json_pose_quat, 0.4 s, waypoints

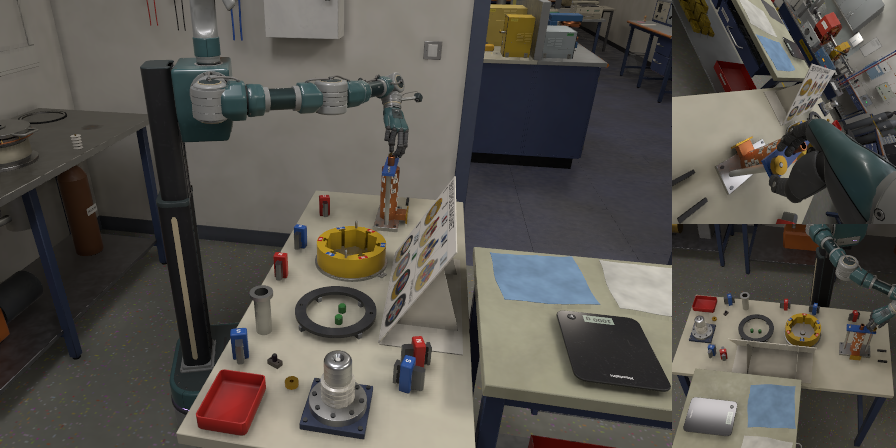R 628 8 1025, -17 -4 -98, 14 -99 2, 36, tips 15 21 124, 24 72 125, 6 72 126, -10 40 66, -22 40 59. Base. Camera 194 -1598 1601, 13 88 -46, 99 -15 0
{"arm": {"position": [0.628, 0.008, 1.025], "rotation": [0.016, 0.994, 0.069, -0.086], "gripper": 0.036, "thumb": [0.015, 0.021, 0.124], "index": [0.024, 0.072, 0.125], "middle": [0.006, 0.072, 0.126], "ring": [-0.010, 0.040, 0.066], "little": [-0.022, 0.040, 0.059]}, "base": [0.000, 0.000, 0.000]}

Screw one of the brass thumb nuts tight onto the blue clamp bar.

{"arm": {"position": [0.621, 0.009, 1.020], "rotation": [0.033, 0.948, 0.303, -0.087], "index": [0.024, 0.073, 0.126], "ring": [-0.010, 0.040, 0.065], "little": [-0.022, 0.039, 0.059]}}
